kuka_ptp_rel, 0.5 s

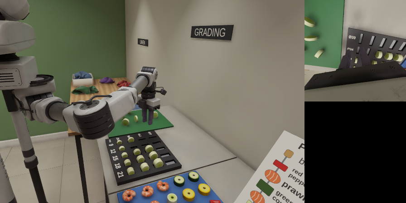R joints 64 97 -79 114 -78 98 27, 677 -48 97, 0 0 -100, 41 -91 0, 28. Torso joints 634. Base. Camera 408 -770 492, 35 87 -36, 93 -36 3

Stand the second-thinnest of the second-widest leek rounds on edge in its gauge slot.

PTP_REL {A1 -17.29, A2 0.33, A3 -2.45, A4 -6.60, A5 -1.63, A6 -0.94, A7 -11.68}
